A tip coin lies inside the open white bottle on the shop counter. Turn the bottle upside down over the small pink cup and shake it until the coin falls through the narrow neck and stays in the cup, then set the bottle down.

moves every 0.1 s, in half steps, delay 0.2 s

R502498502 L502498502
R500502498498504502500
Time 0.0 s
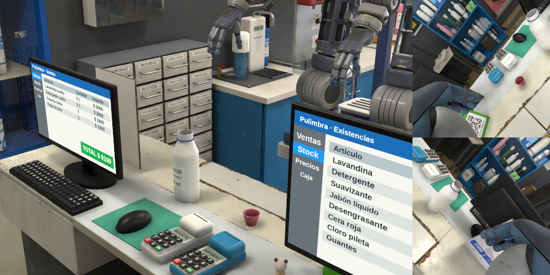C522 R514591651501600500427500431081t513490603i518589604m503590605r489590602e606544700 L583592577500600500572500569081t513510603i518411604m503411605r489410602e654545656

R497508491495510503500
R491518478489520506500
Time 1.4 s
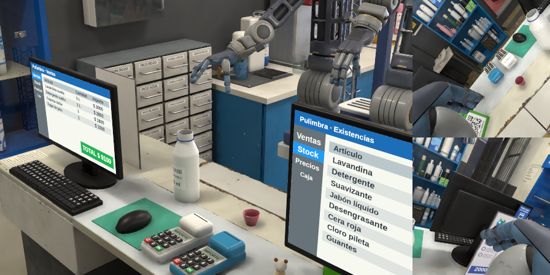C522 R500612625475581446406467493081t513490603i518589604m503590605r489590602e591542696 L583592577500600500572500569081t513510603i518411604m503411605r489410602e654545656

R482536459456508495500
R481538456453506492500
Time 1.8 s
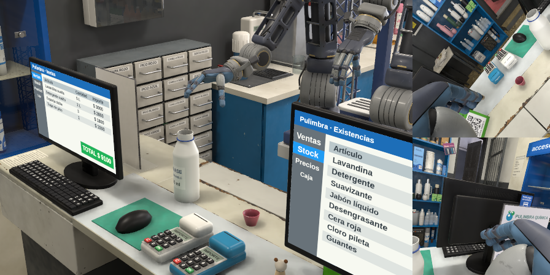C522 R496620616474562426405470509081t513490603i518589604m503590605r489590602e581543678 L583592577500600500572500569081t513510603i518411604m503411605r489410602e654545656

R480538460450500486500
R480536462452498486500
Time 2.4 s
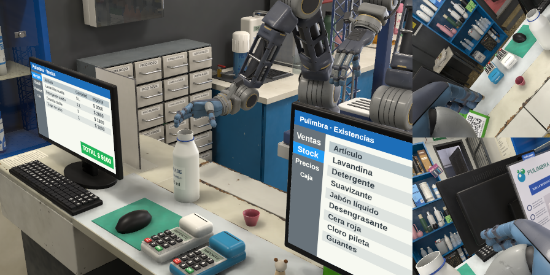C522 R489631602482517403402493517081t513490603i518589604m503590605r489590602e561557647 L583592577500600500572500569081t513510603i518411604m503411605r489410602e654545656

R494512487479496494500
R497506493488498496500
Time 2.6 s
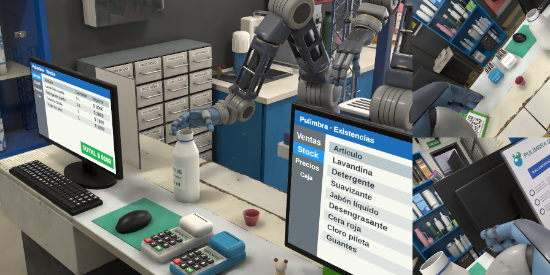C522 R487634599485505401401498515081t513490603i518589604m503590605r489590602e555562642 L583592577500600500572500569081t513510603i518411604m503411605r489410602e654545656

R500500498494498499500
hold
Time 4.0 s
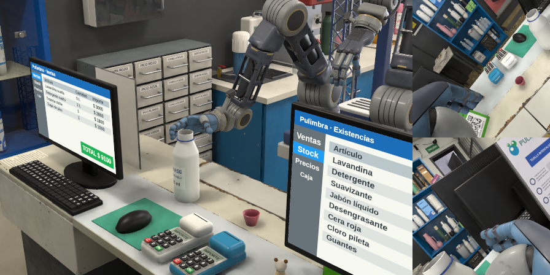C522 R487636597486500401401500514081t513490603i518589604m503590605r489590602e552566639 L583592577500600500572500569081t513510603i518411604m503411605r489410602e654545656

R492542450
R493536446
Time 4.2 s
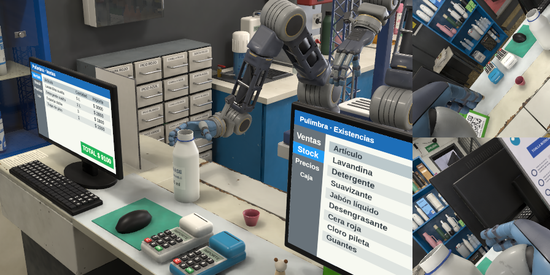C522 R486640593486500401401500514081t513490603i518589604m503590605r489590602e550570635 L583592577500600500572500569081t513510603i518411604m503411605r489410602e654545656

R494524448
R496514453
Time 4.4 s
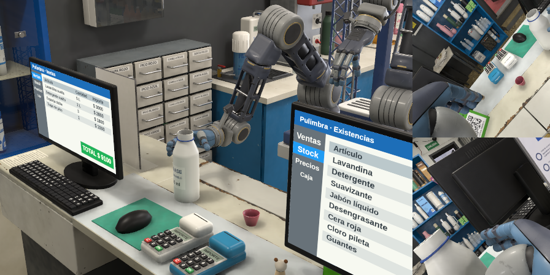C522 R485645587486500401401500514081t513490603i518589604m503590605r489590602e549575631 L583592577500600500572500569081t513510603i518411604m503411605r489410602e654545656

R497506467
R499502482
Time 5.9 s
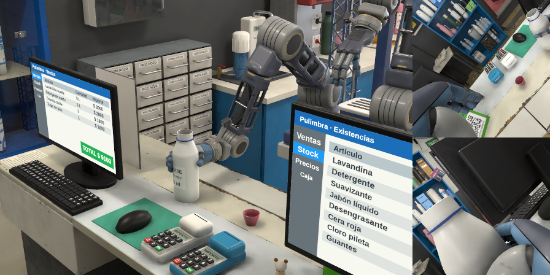C522 R483648577486500401401500514061t513502605i518576606m503576605r489574602e549578628 L583592577500600500572500569081t513510603i518411604m503411605r489410602e654545656

hold
Rr500497500
hold
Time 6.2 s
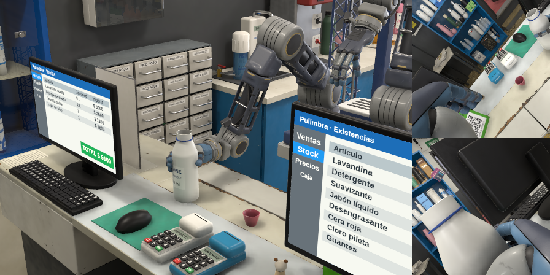C522 R483648577486500401401500514057t513506605i518575606m503575605r489574602e549578628 L583592577500600500572500569081t513510603i518411604m503411605r489410602e654545656

hold
R502486500
R504470501502500500500e517480507
R506450499505500505500
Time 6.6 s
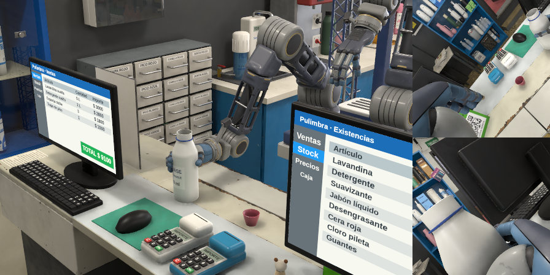C522 R483648577486500401401500514057t513506605i518575606m503574605r489574602e549578628 L583592577500600500572500569081t513510603i518411604m503411605r489410602e654545656

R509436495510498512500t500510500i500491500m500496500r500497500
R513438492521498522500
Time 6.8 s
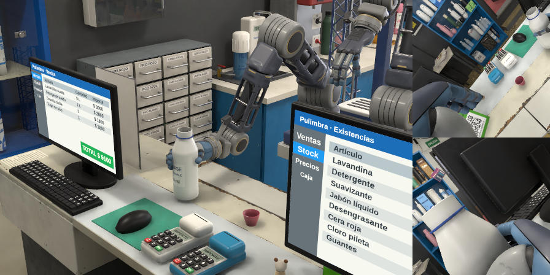C522 R483644577486501401401499514056t513506605i518575605m503574605r489573602e552574629 L583592577500600500572500569081t513510603i518411604m503411605r489410602e654545656

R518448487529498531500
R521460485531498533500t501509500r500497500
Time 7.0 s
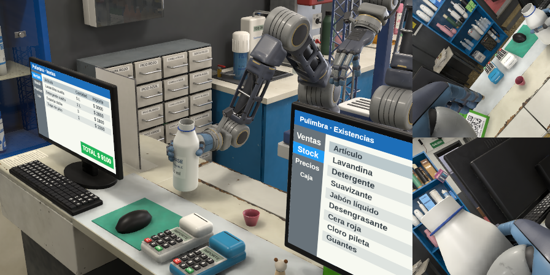C522 R484637576487505401401493513053t512507605i518573605m503572605r489572602e556569632 L583592577500600500572500569081t513510603i518411604m503411605r489410602e654545656

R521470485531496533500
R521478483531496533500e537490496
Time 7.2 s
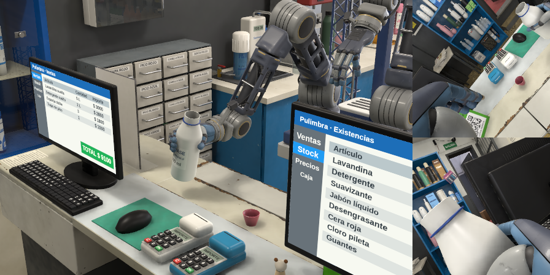C522 R486633574486516402403479510052t512508605i518573605m503571605r489572602e561565633 L583592577500600500572500569081t513510603i518411604m503411605r489410602e654545656

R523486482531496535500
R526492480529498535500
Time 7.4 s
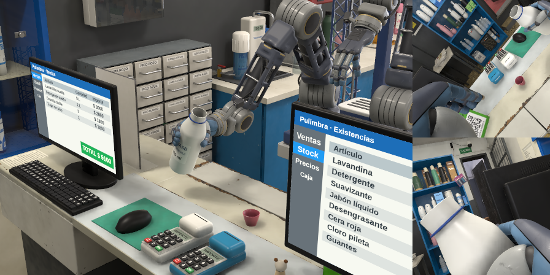C522 R488631573486523404405470507051t512508605i518573605m503571605r489571602e563564634 L583592577500600500572500569081t513510603i518411604m503411605r489410602e654545656

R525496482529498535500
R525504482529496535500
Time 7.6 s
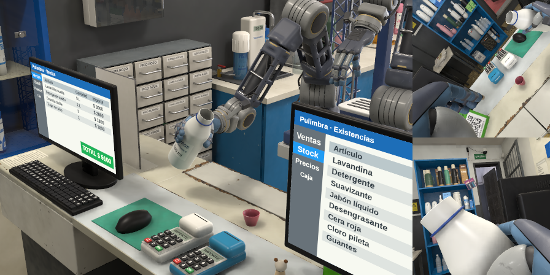C522 R491630570483535408411454499051t513508605i518572605m503571605r489571602e568564632 L583592577500600500572500569081t513510603i518411604m503411605r489410602e654545656

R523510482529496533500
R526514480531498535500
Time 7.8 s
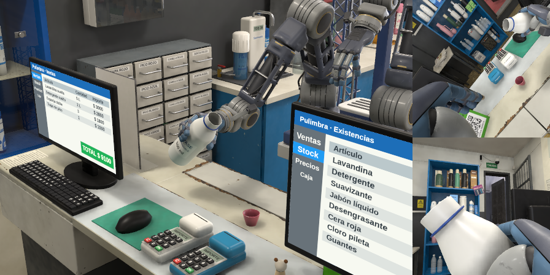C522 R493630569479541411416445494051t513508605i518572605m503571605r489571602e570564631 L583592577500600500572500569081t513510603i518411604m503411605r489410602e654545656

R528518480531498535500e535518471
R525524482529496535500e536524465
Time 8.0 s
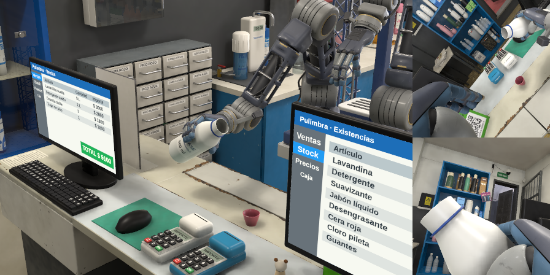C522 R496632566474549417426434484051t513508605i518572605m503571605r489571602e575565628 L583592577500600500572500569081t513510603i518411604m503411605r489410602e654545656

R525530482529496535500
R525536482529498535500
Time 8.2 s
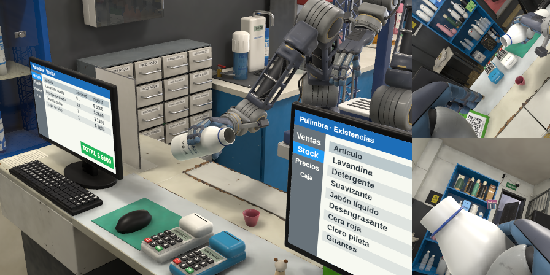C522 R498634564467555423436427475051t513508605i518572605m503571605r489571602e579568625 L583592577500600500572500569081t513510603i518411604m503411605r489410602e654545656

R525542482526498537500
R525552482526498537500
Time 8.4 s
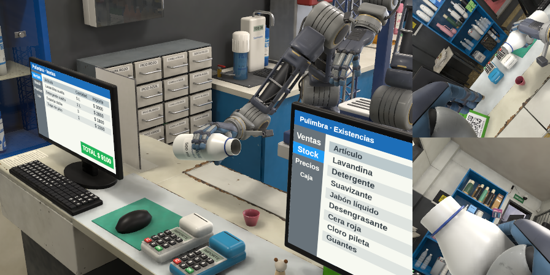C522 R501638562461559429446423466051t513508605i518572605m503571605r489571602e582571621 L583592577500600500572500569081t513510603i518411604m503411605r489410602e654545656

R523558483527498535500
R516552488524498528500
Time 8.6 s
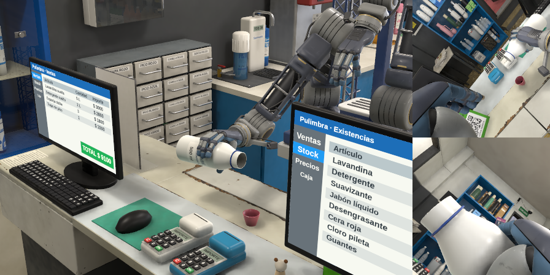C522 R503644560453560435458420457051t513508605i518572605m503571605r489571602e586577616 L583592577500600500572500569081t513510603i518411604m503411605r489410602e654545656

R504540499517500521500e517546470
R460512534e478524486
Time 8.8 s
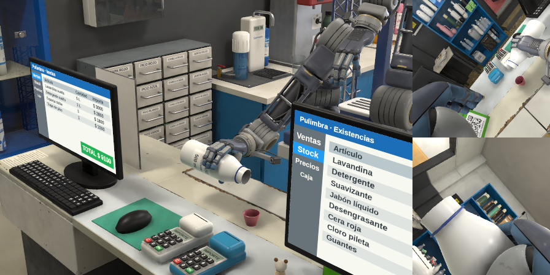C522 R505650558446560441468420448051t513508605i518572605m503571605r489571602e589583611 L583592577500600500572500569081t513510603i518411604m503411605r489410602e654545656

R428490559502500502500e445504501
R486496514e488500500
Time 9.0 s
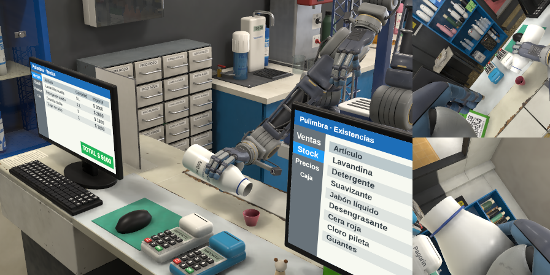C522 R504654559442559444474421444051t513508605i518572605m503571605r489571602e587586609 L583592577500600500573500569081t513510603i518411604m503411605r489410602e654545656

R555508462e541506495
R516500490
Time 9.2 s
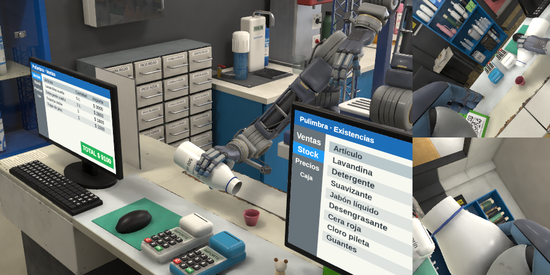C522 R496653565442559444474421444051t513508605i518572605m503571605r489571602e585586610 L583592577500600500572500569081t513510603i518411604m503411605r489410602e654545656

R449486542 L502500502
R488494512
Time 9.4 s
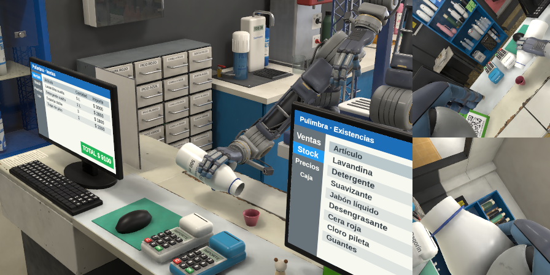C522 R503654559442559444474422444051t513508605i518572605m503571605r489571602e587586609 L583592576500600500572500569081t513510603i518411604m503411605r489410602e654545656

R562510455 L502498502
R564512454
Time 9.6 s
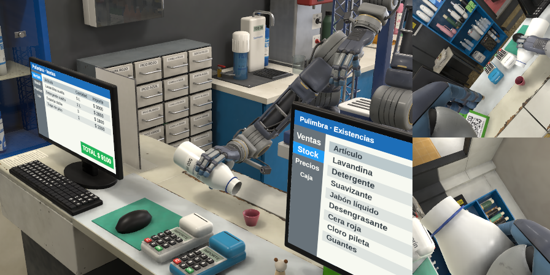C522 R496653565442559445473421444051t513508605i518572605m503571605r489571602e584585610 L583592577500600500573500569081t513510603i518411604m503411605r489410602e654545656

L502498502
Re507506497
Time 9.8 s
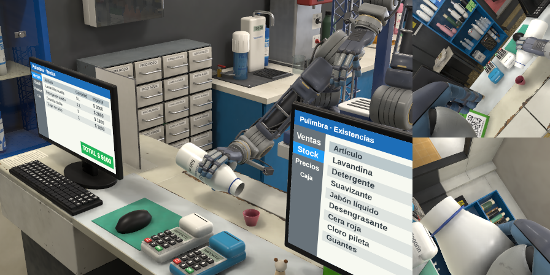C522 R505655558442559444474421444051t513508605i518572605m503571605r489571602e590586609 L583592576500600500572500569081t513510603i518411604m503411605r489410602e654545656

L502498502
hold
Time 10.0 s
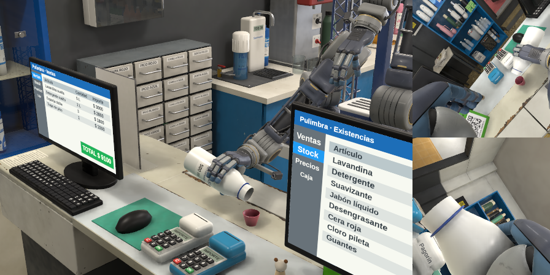C522 R506655557442559444473421444051t513508605i518572605m503571605r489571602e590586609 L583592576500600500573500569081t513510603i518411604m503411605r489410602e654545656

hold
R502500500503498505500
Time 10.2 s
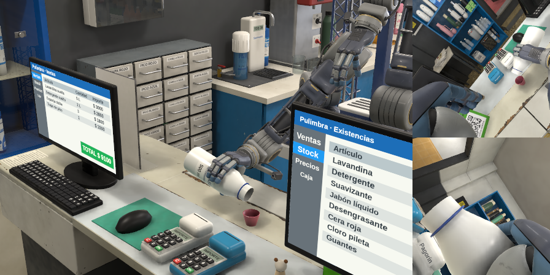C522 R506655557442559444474422444051t513508605i518572605m503571605r489571602e591587609 L583592576500600500572500569081t513510603i518411604m503411605r489410602e654545656

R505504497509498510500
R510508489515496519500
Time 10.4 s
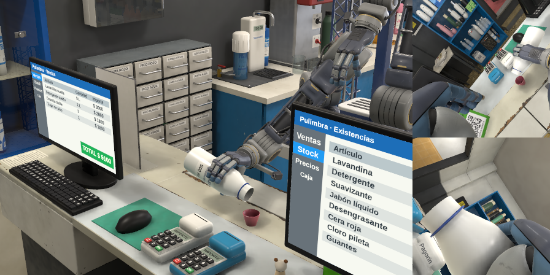C522 R506655557442559444474422444051t513508605i518572605m503571605r489571602e591587609 L583592576500600500572500569081t513510603i518411604m503411605r489410602e654545656

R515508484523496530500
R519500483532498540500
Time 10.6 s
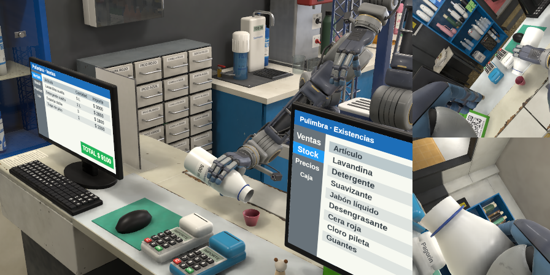C522 R506656556440559446478423440051t513508605i518572605m503571605r489571602e593589608 L583592576500600500572500569081t513510603i518411604m503411605r489410602e654545656

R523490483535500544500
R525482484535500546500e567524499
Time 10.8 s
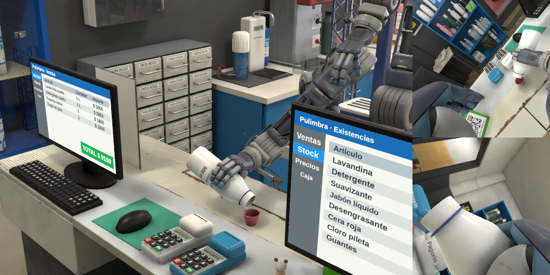C522 R508657554433556451489428432051t513508605i518572605m503571605r489571602e598591607 L583592576500600500572500569081t513510603i518411604m503411605r489410602e654545656

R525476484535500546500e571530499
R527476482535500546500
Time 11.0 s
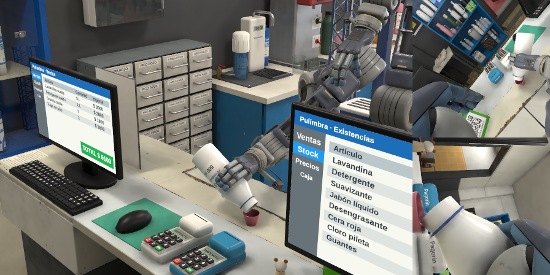C522 R509656553426552457498435424051t513508605i518572605m503571605r489571602e601592607 L583592577500600500573500569081t513510603i518411604m503411605r489410602e654545656

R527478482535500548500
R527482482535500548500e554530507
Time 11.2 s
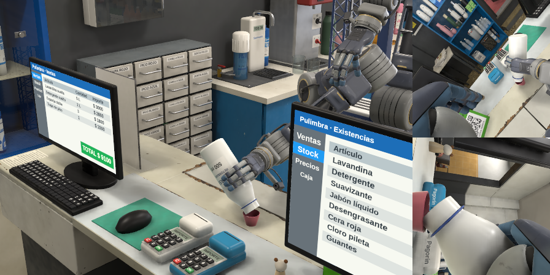C522 R512653551416541465511450414051t513508605i518572605m503571605r489571602e613597607 L583592577500600500572500569081t513510603i518411604m503411605r489410602e654545656

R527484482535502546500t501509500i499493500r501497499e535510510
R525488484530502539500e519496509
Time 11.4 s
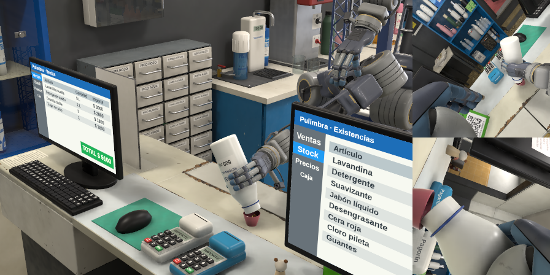C522 R515650549409530470519465408051t513508605i518572605m503571605r489571602e619601607 L583592576500600500572500569081t513510603i518411604m503411605r489410602e654545656

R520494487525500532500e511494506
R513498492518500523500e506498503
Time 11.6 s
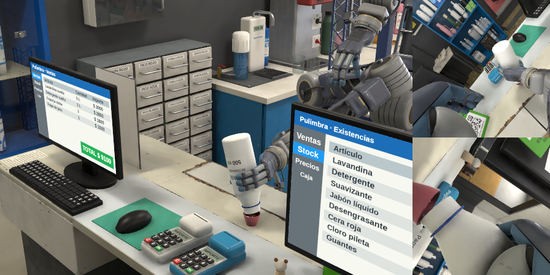C522 R517648546405518473523481405051t513508605i518572605m503571605r490571602e621600608 L583592576500600500572500569081t513510603i518411604m503411605r489410602e654545656

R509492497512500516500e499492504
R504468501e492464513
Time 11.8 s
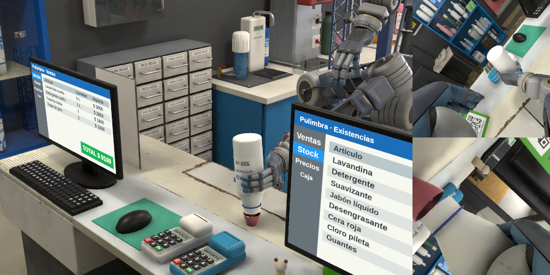C522 R519648545404510475525492403051t513508605i517572605m503571605r490570602e622600609 L583592576500600500572500569081t513510603i518411604m503411605r489410602e654545656

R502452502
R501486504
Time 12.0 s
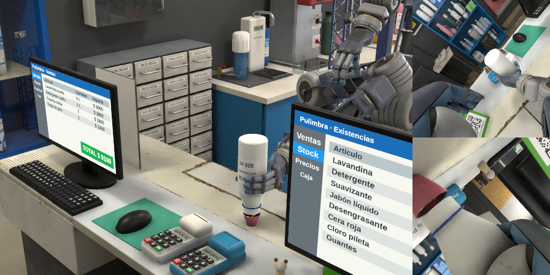C522 R520648545403507475525496403051t513508605i517572605m503571605r490570602e622600609 L583592576500600500572500569081t513510603i518411604m503411605r489410602e654545656

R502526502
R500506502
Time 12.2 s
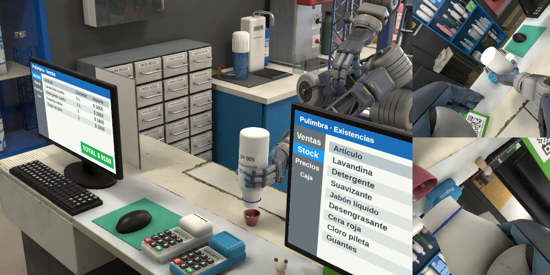C522 R520643545403506475525497403051t513508605i517572605m503571605r490570602e621594611 L583592576500600500572500569081t513510603i518411604m503411605r489410602e654545656

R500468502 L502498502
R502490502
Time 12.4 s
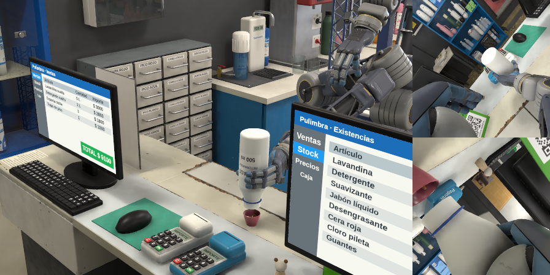C522 R520646545403506475525497403051t513508605i517572605m503571605r490570602e621596610 L583592576500600500572500569081t513510603i518411604m503411605r489410602e654545656

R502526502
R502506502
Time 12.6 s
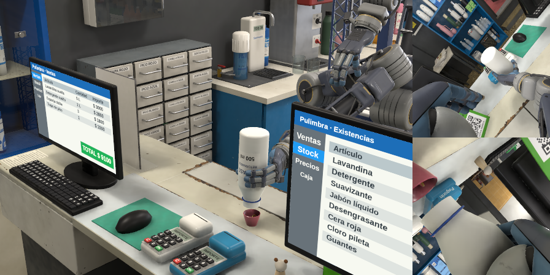C522 R520642545403506475525497403051t513508605i517572605m503571605r490570602e621594611 L583592576500600500573500569081t513510603i518411604m503411605r489410602e654545656

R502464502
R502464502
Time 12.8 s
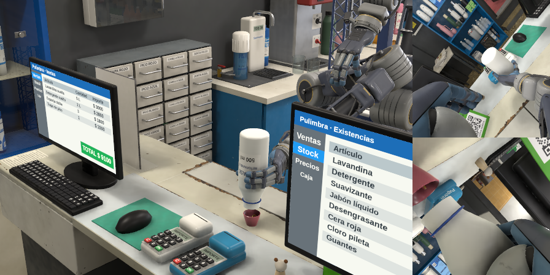C522 R520646545403506475525497403051t513508605i517572605m503571605r490570602e621596610 L583592576500600500572500569081t513510603i518411604m503411605r489410602e654545656

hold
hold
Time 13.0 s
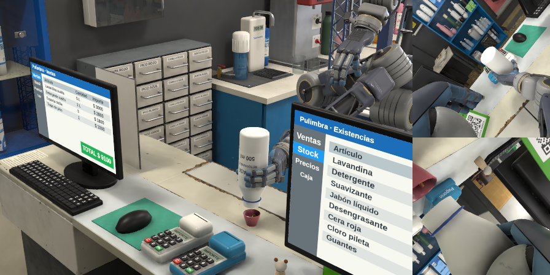C522 R520641545403506475525497403051t513508605i517572605m503571605r490570602e621593612 L583592576500600500572500569081t513510603i518411604m503411605r489410602e654545656

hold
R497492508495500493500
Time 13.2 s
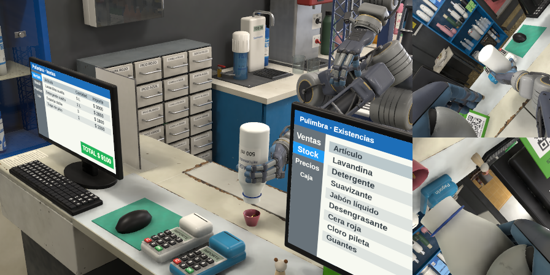C522 R520641544403506475525497403051t513508605i517572605m503571605r490570602e621593612 L583592576500600500572500569081t513510603i518411604m503411605r489410602e654545656

R490486513487500482500
R476476522475502466500
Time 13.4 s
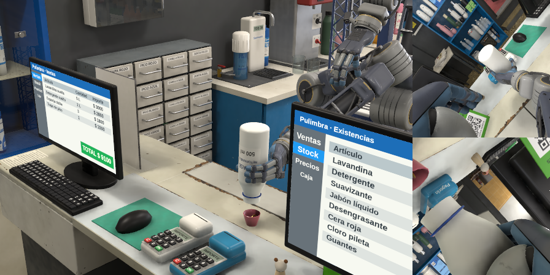C522 R520640545404508475525495403051t513508605i517572605m503571605r490570602e620592612 L583592576500600500572500569081t513510603i518411604m503411605r489410602e654545656

R467468529463502453500
R462466532458502449500
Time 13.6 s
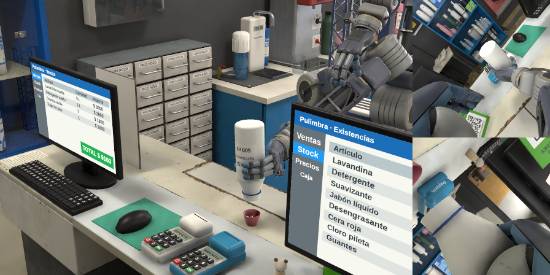C522 R517638547405517474523483404051t514508605i517572605m503571605r490570602e615585614 L583592576500600500573500569081t513510603i518411604m503411605r489410602e654545656

R460468534458500447500t499509499
R460470534460500447500
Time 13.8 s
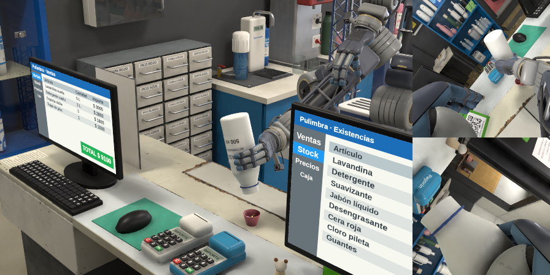C522 R513635550409531471517464408051t514508605i517572605m503571605r490570602e607577617 L583592576500600500572500569081t513510603i518411604m503411605r489410602e654545656

R462472534458502447500
R462474534458502447500
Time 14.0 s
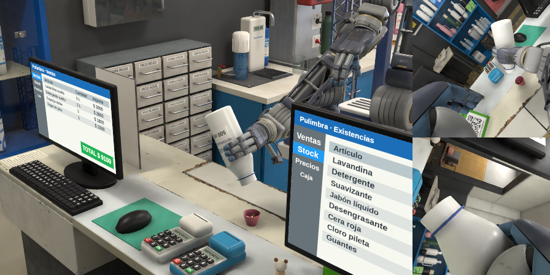C522 R509633553417544465508447415050t513508604i517572605m503571605r490570602e598570622 L583592576500600500572500569081t513510603i518411604m503411605r489410602e654545656

R462478532458500449500
R465482531458502449500e443480527
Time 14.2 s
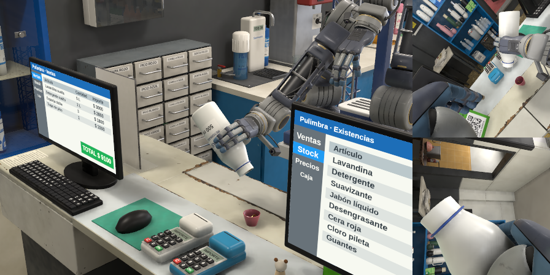C522 R505630557426553458494434425050t513509604i517572605m503571605r490570602e590565627 L583592576500600500572500569081t513510603i518411604m503411605r489410602e654545656

R465484531456502448500e449486524
R467486531456502448500
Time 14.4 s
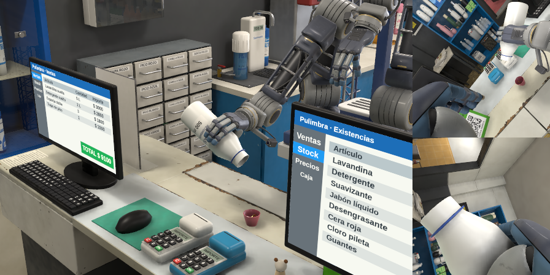C522 R501629560437559449480425437050t513509604i517572605m503571605r490570602e584563630 L583592576500600500573500569081t513510603i518411604m503411605r489410602e654545656

R467490531456502448500
R469492529455502450500
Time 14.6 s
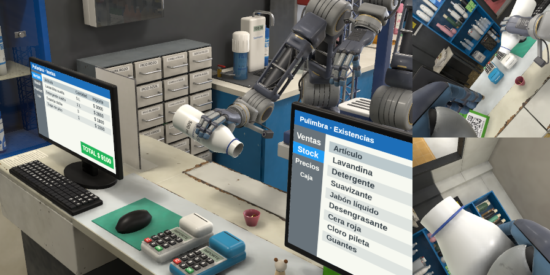C522 R497627563448560439464420451050t513509604i517572605m503571605r490570602e578561633 L583592576500600500573500569081t513510603i518411604m503411605r489410602e654545656

R470496525455502450500
R472500524455502450500
